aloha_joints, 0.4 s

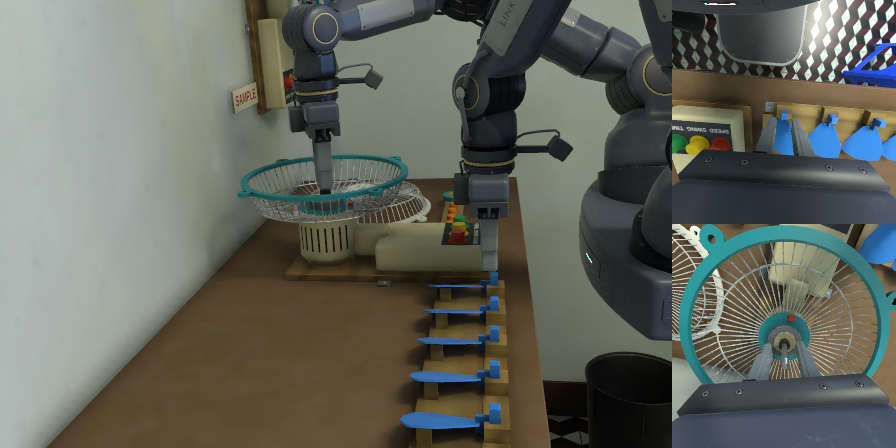R joints -11 61 34 59 -47 82 25, 568 17 146, 0 0 -100, -36 93 0, 34. L joints -19 23 -4 132 -32 35 43, 317 147 66, 0 0 -100, 0 100 0, 22. Torso joints 468. Base. Camera 311 1009 407, 23 -92 -31, -97 -21 -8
[-0.332, 0.399, -0.073, 2.305, -0.567, 0.607, 0.759, 0.20, -0.191, 1.063, 0.592, 1.030, -0.813, 1.433, 0.429, 0.31, 0.468, 0.000, 0.000, 0.000]

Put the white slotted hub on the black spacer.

[-0.332, 0.396, -0.072, 2.304, -0.565, 0.611, 0.757, 0.20, -0.226, 1.019, 0.628, 0.939, -0.799, 1.561, 0.400, 0.67, 0.467, 0.000, 0.000, 0.000]
